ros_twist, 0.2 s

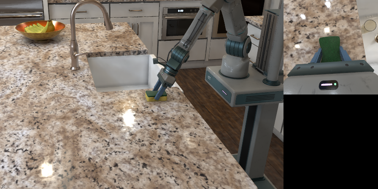R 544 155 277, 48 -1 -88, -5 -100 -1, 55. Camera 990 1643 1012, -22 -88 -43, -97 23 3

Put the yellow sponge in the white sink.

twist: {linear: {x: 0.046, y: -0.078, z: -0.001}, angular: {x: -0.04, y: -0.03, z: 0.00}}
gripper: {position: 0.054}
